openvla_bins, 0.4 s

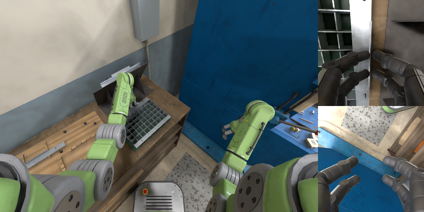R 415 173 710, 0 60 80, -97 -18 13, 40, tips 18 -28 146, 18 28 147, -18 28 147, -18 -28 147. L -203 -2 873, -8 54 83, -70 -63 34, 4, tips 18 10 145, 18 -10 145, -18 -10 145, -18 10 146. Base. Head 0 53. Camera 778, 1 -60 -80

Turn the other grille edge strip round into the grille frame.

128 128 128 128 128 128 81 128 128 128 128 128 128 128 128 128 128 128 128 96 149 100 127 94 78 15 128 129 129 128 126 129 128 126 129 128 129 128 128 128 128 128 128
